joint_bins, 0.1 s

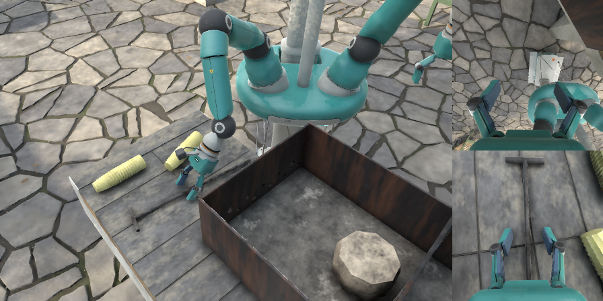R joints 11 44 100 -96 40 119, 593 -391 20, 37 -48 -79, -79 -62 0, 58. L joints -4 6 88 -20 87 6, 419 290 321, 0 0 -100, 0 -100 0, 96. Torso joints 525. Camera 1269 -205 864, -71 -6 -70, -8 100 -1

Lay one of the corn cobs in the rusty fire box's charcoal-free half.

127 124 131 130 129 127 154 128 128 128 128 128 128 255 128
